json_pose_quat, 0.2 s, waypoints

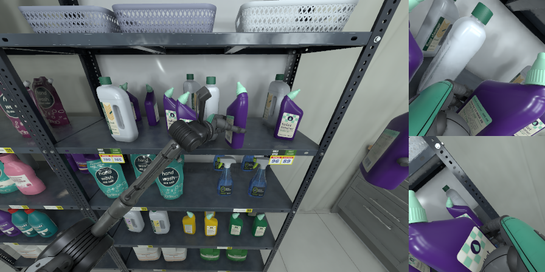R 333 -391 147, 55 80 -25, 82 -57 0, 80, tips 14 -1 126, 20 93 126, 4 94 126, -13 94 122, -27 92 108. L 536 -101 113, 29 -92 -27, -95 -31 0, 79, tips 14 -1 125, 20 -96 126, 3 -95 126, -13 -95 122, -27 -93 108. Base. Camera 95 0 299, 89 1 -46, 1 -100 0
{"right": {"position": [0.333, -0.391, 0.147], "rotation": [0.283, -0.700, -0.367, -0.544], "gripper": 0.080, "thumb": [0.014, -0.001, 0.126], "index": [0.020, 0.093, 0.126], "middle": [0.004, 0.094, 0.126], "ring": [-0.013, 0.094, 0.122], "little": [-0.027, 0.092, 0.108]}, "left": {"position": [0.536, -0.101, 0.113], "rotation": [0.357, 0.644, -0.469, 0.487], "gripper": 0.079, "thumb": [0.014, -0.001, 0.125], "index": [0.020, -0.096, 0.126], "middle": [0.003, -0.095, 0.126], "ring": [-0.013, -0.095, 0.122], "little": [-0.027, -0.093, 0.108]}, "base": [0.000, 0.000, 0.000]}

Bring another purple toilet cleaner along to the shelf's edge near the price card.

{"right": {"position": [0.332, -0.391, 0.148], "rotation": [0.283, -0.699, -0.367, -0.544], "gripper": 0.065, "thumb": [0.015, 0.021, 0.128], "index": [0.020, 0.080, 0.127], "middle": [0.004, 0.083, 0.126], "ring": [-0.013, 0.090, 0.122]}, "left": {"position": [0.555, -0.131, 0.101], "rotation": [0.372, 0.631, -0.482, 0.481], "gripper": 0.064, "thumb": [0.016, -0.027, 0.125], "index": [0.021, -0.086, 0.128], "middle": [0.004, -0.088, 0.126], "ring": [-0.012, -0.088, 0.122], "little": [-0.027, -0.095, 0.107]}}
